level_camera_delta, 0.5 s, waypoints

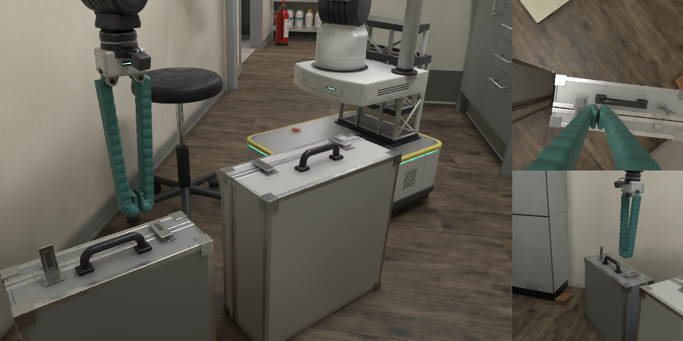R -246 460 796, -1 100 -3, -81 -3 -58, 0. Camera 961, 0 44 90, 100 -1 0

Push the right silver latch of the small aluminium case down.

R421500351487499505501
